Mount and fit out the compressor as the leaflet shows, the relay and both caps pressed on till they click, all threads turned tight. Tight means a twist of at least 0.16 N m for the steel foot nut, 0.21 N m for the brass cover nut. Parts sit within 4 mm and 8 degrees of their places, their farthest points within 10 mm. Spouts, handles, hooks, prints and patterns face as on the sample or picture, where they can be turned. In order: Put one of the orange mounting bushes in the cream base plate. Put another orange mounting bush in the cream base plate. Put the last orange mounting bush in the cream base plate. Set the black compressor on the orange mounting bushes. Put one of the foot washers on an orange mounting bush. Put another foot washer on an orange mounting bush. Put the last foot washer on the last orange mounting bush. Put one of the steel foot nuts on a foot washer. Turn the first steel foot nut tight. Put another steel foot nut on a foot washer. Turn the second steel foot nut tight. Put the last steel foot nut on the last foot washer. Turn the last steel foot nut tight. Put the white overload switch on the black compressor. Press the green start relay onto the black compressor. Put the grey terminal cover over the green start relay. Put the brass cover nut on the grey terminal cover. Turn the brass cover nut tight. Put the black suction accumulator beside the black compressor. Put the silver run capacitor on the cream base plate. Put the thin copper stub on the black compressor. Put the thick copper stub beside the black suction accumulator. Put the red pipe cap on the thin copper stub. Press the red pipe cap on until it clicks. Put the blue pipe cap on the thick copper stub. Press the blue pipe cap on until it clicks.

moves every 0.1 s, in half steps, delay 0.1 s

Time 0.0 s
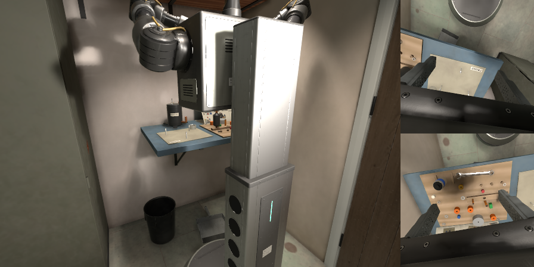C516 R582513551500600500414500450110e632417524 L500521490500600500414500450110e444427478

hold
L492500497500498500500
L481500494500494500500
L461500489500486500500
L434500482500476500500
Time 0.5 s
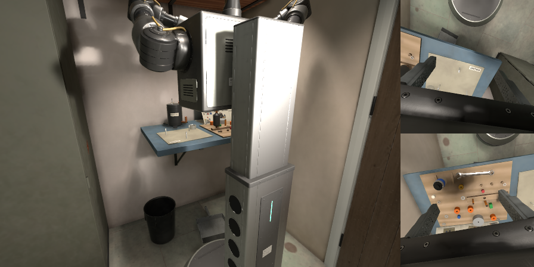C516 R582514551500600500414500450110e632417524 L498521489500600500415500447110e443427477

L411500476500468500500
L392500470500460500500
L382500468500456500500e395504428
L380500467500456500500e397506418
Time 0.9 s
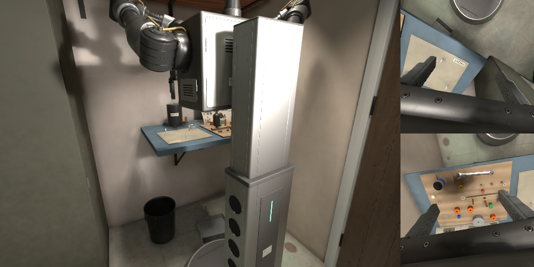C516 R582514551500600500414500450110e632417524 L479521484500600500430500428110e427428469

L382498468500458500500e405508412
L382498467500458500500
L382500467498458501500
L380500467498456501500e427518398
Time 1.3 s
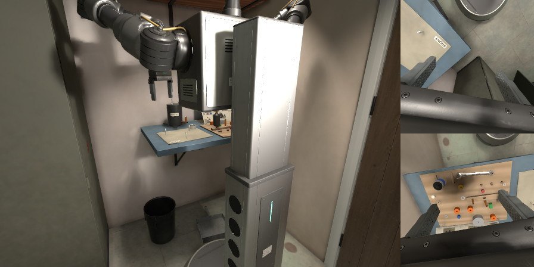C516 R582513551500600500414500450110e632417524 L458521478501600501451501413110e406430451

L386500471499458503500e445502398
L396500473501462502500e459502404
L413498475501468502500e469510422
L428498479500474500500e479508437
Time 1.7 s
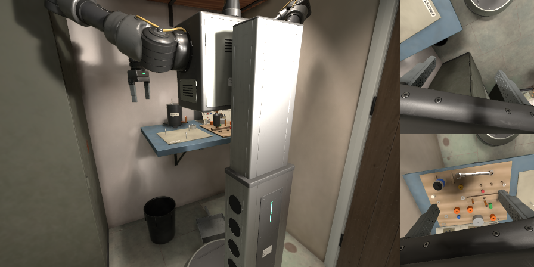C516 R582513551500600500414500450110e632417524 L433521471501600500482500402110e394432430

L446500487498480501500e487500457
L465500493499488503500e496494475
L483498498501494502500e503492487
L495498498
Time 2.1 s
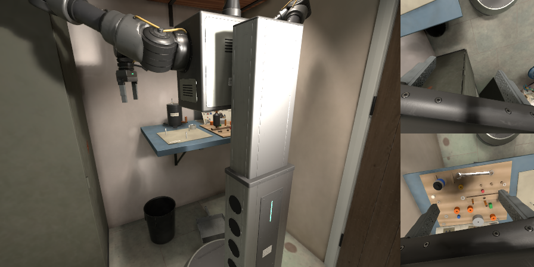C516 R582513551500600500414500450110e632417524 L423521468500600500494500400110e390433420

hold
hold
hold
B499500499
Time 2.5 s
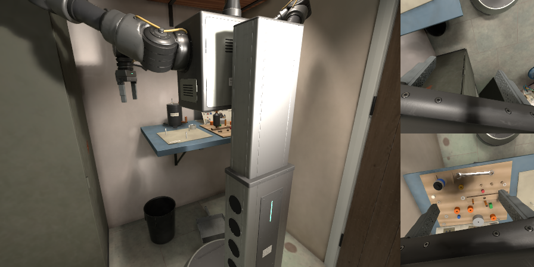C516 R582513551500600500414500450110e632417524 L423521468500600500495500400110e390433419

B495500492
B488500480
L504498498 B479501466
R508498494 B471501454
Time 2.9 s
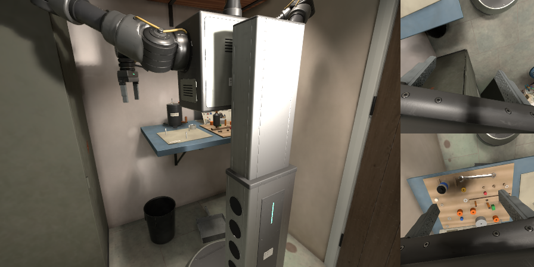C516 R588514547500600500412500453110e636417520 L425521470500600500491500400110e392433420

L507496496 B464502444
B458502435
R503498496 L502500499 B454503427
B451503423
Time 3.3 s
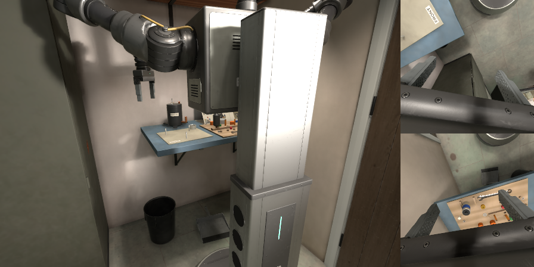C516 R616514522500600500405500468110e657417490 L443521474500600500474500403110e400433431

B450504421
B450504423
B452503426
B456503433
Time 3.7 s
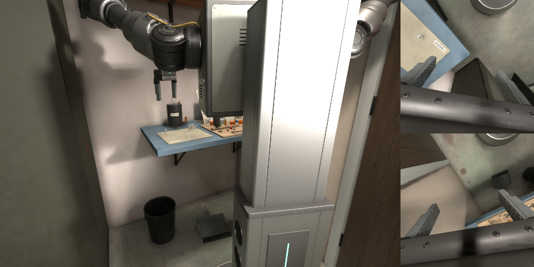C516 R647513482500600500400500491110e678417442 L467521475500600500453500412110e415433443

B461503438
B467502448
L497502504 B474501461
B482501474
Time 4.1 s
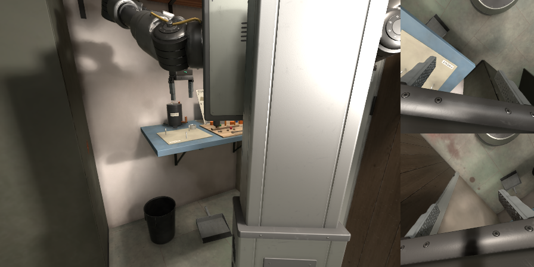C516 R662513448500600500400500508110e687417400 L484521472500600500438500421110e428433450

R496500505 L496502502 B491501485
R496500509 L496502505
R496502509
R498502505
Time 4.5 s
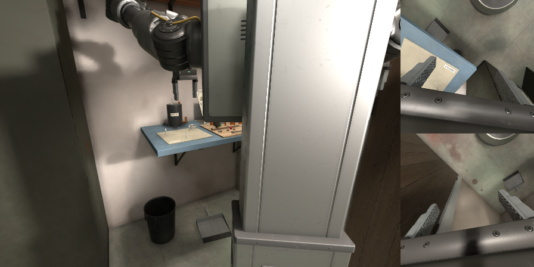C516 R664513441500600500401500512110e688417389 L487521471500600500435500424110e432433451

hold
L502498495
hold
hold
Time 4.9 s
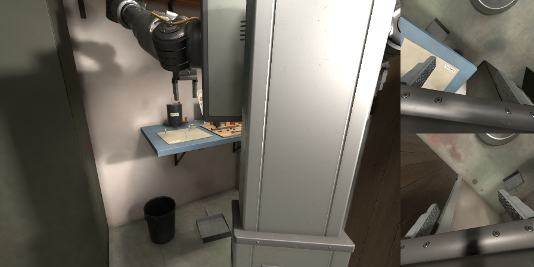C516 R664513441500600500401500512110e688417389 L487521471500600500435500424110e432433451

hold
hold
hold
hold
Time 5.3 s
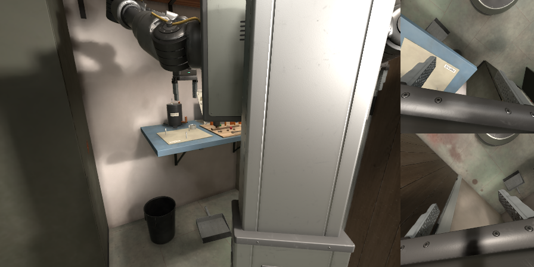C516 R664513441500600500401500512110e688417389 L487521471500600500435500424110e432433451

R501500497
R505498497
R511498495501498502500
R515498490503496501500
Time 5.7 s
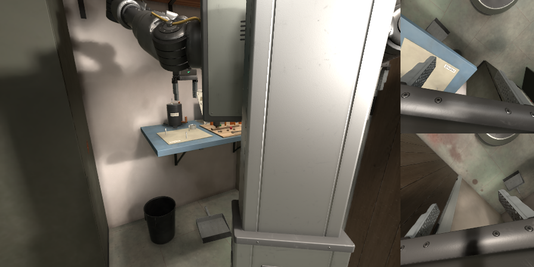C516 R665513441500600500401500512110e688417389 L487521471500600500435500424110e432433451

R520498485503496501500e509504470
R525498483504496503500e509504464
R526498480505494504500e512510458
R527500477505492504500e516516453
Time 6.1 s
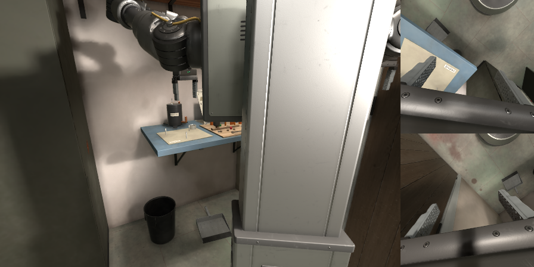C516 R669513438498600503400498509110e690418383 L487521471500600500435500424110e432433451

R529502474505490504500e519520450
R530506471505488506500e522526446
R526510468506486508500e521532444
R522516468506482508500e521538444
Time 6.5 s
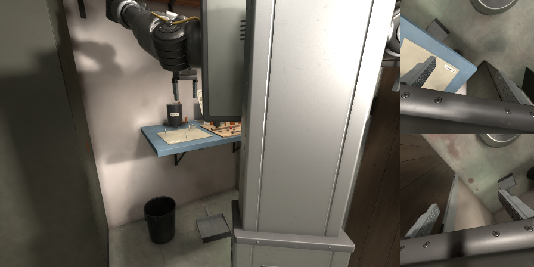C516 R675514433493600506400493501110e694422372 L487521471500600500435500424110e432433451

R518522468507480510500e523546443
R512526471508478512500e524552447
R504530473509474513500e524558451
R499534476512470514500e524564454
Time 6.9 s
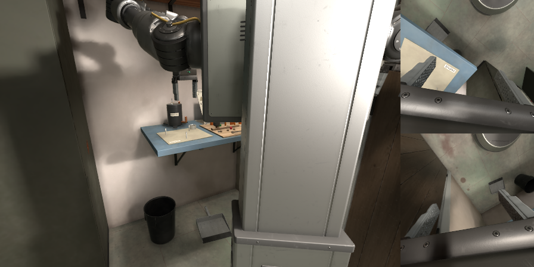C516 R678518426484598510402486486110e699432361 L487521471500600500435500424110e432433451

R492538480512468514500e524570463
R484540486514464513500e523574475
R473542491514460515500e522576482
R466542500516456514500e521576493
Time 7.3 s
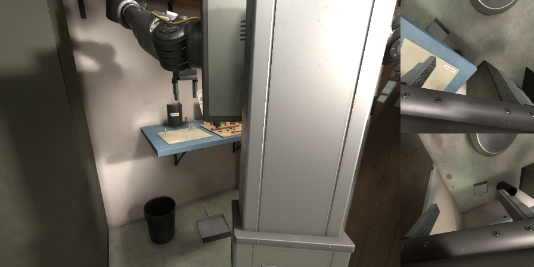C516 R676526423472595514410479461110e704446353 L487521471500600500435500424110e432433451

R461542502516452514500e521578505
R456538507518450513500e517576516
R452534511520446512500e516570526
R449530515521444510500e516564535
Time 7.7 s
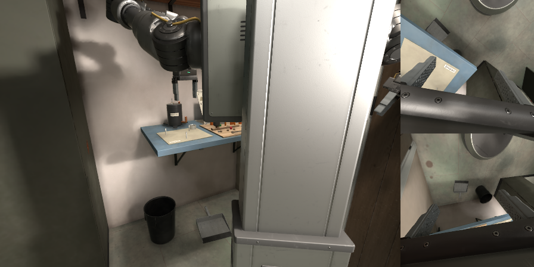C516 R668535423457590513432477431110e708461353 L487521471500600500435500424110e432433451

R448526518522442507500e514554545
R449522519523442506500e510550551
R451518518522442504500e508540554
R455514518522442504500
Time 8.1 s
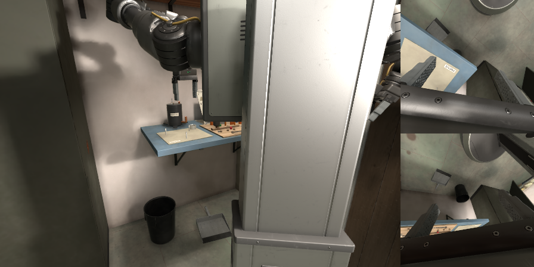C516 R657540427449585507466487407110e711473361 L487521471500600500435500424110e432433451

R460510514521442502500
R465506516521442501500e502512560
R470504516521444496500e500502561
R478502514520446494500e498490557
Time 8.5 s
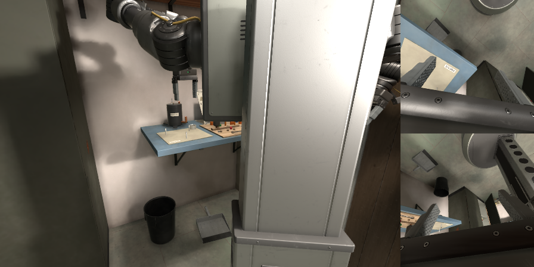C516 R650542430446584499502500400110e711478373 L487521471500600500435500424110e432433451

R485500510518450495500e496484549
R488496508515452494500e496476549
R495494507514454493500e493478548
R499494507512460494500e495478539
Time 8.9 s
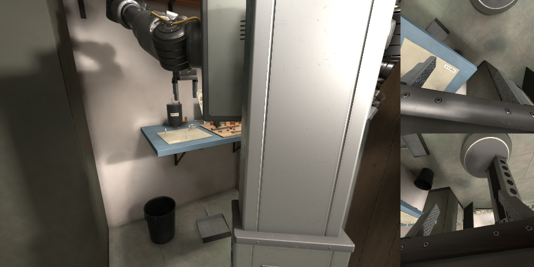C516 R646542432452587490542513410110e711475385 L487521471500600500435500424110e432433451

R503494505510464493500e493474535
R505494504510468493500e491470530
R506492504508470494500
R508492503506474495500e491476522
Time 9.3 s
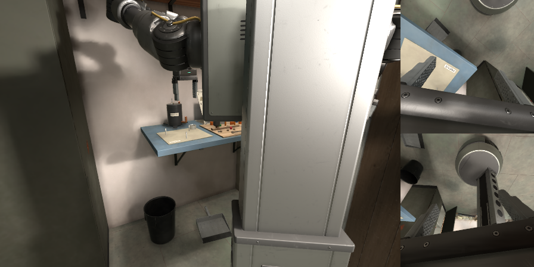C516 R647540434460590486563517424110e709470392 L487521471500600500435500424110e432433451

R510494502505478493500e495474516
R508494503504484495500e493478513
R505496502503488496500
R504496500501492497500
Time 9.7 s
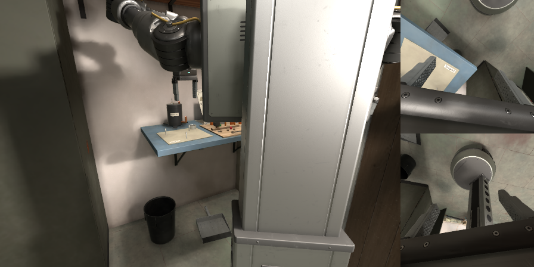C516 R649539434465592484573517434110e708465395 L487521471500600500435500424110e432433451

R502498499501496497500
R500498500
hold
R500500500
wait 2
R497498513504498500500
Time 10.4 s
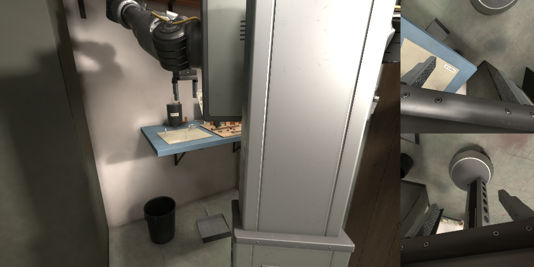C516 R649539434467593483576516437110e707464396 L487521471500600500435500424110e432433451

R488488547515496499500
R469470601530492498500
R445448650544488498500
R419430675551486498500
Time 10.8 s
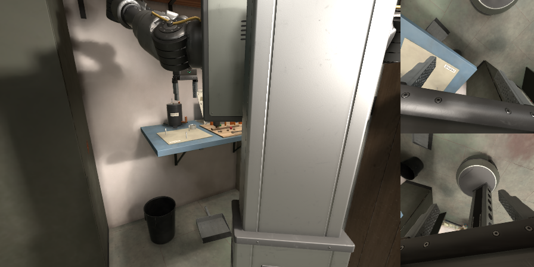C516 R645535448468595495579524443110e706462401 L487520471500600500435500424110e432433451

R405424661550486501500
R415432623540490504500
R446454570525494505500
R478480527
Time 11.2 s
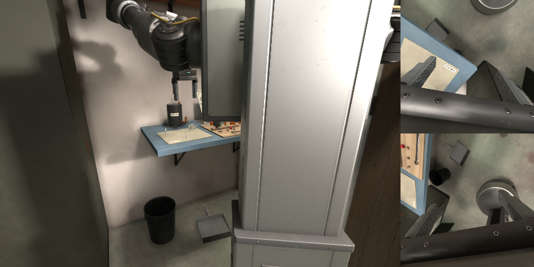C516 R630522475467592519583538459110e697455418 L487521472500600500435500424110e432433451

R497496504505500502500
R502500499503500501500
hold
hold
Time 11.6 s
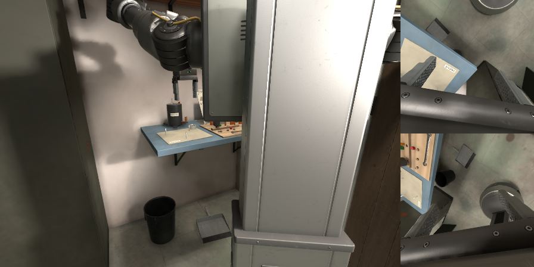C516 R627520478465591524583542462110e696454420 L487521471500600500435500424110e432433451

R500498500497500495500e490482507
R502494499493500486500
R500488500488500472500
R497482499482500460500e416416564
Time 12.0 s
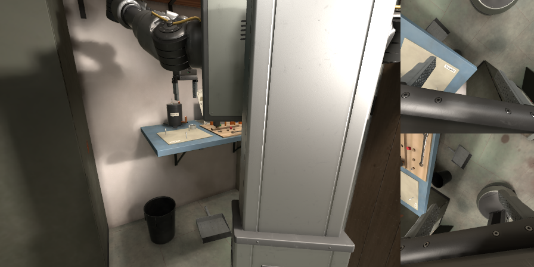C516 R627519478471593521585535461110e693451422 L487521471500600500435500424110e432433451

R498480505480500456500e398404564
R500484513482500460500e400414554
R505494527486500473500e414438542
R513502543490500485500e432462533
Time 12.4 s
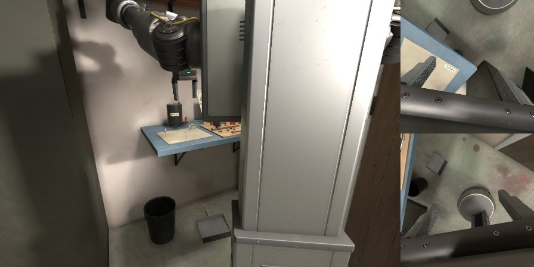C516 R627516480498600508591505458110e676435434 L487521471500600500435500424110e432433451

R519510562493500495500e449492533
R519516576494500501500e458512540
R516518575495500503500
R512514563495500503500
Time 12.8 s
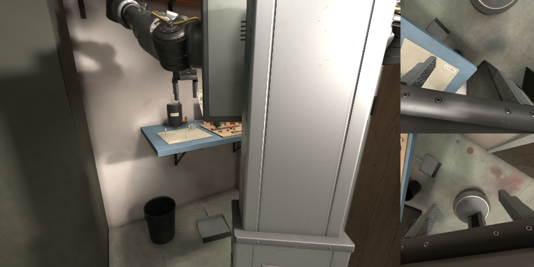C516 R630518493501600502591500458110e664431441 L487520471500600500435500424110e432433451

R509510543
R507506526498500501500
R505502513
hold
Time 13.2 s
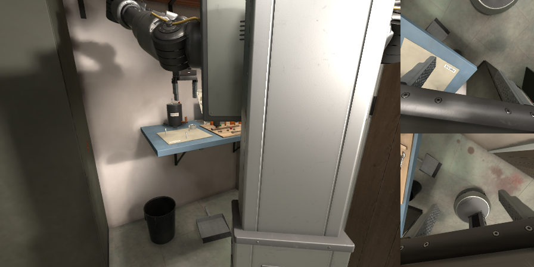C516 R632520501500600499591500458110e658434447 L487521471500600500435500424110e432433451

hold
hold
hold
B500500494
B500500480
